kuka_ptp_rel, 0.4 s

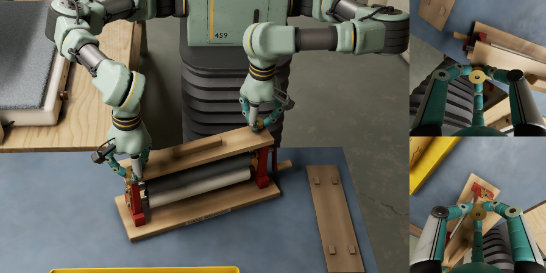R joints 112 35 -109 75 -106 107 -18, 585 -261 193, 0 -1 -100, -93 -36 0, 24, tips 0 -19 145, 17 9 145, -18 11 146. L joints 107 20 -92 108 -108 108 32, 424 31 193, 0 0 -100, 93 -37 0, 24, tips 0 19 145, 18 -10 145, -19 -9 145. Torso joints 399. Base. Camera 1491 -124 1148, -73 2 -68, 2 100 1

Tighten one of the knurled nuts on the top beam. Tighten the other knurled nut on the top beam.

R: PTP_REL {A1 -1.73, A2 0.41, A3 3.38, A4 0.02, A5 -2.96, A6 2.14, A7 44.06}
R: GRIP(8.7)
R: SET_index({index_x -1.0, index_y 1.1, index_z 0.0})
L: PTP_REL {A1 2.48, A2 0.00, A3 -3.24, A4 0.07, A5 3.42, A6 -4.00, A7 -43.25}
L: GRIP(9.0)
L: SET_middle({middle_x 0.6, middle_y -0.3, middle_z -1.1})
SET_base({forward 0.2, left -0.2, turn_left -0.04})
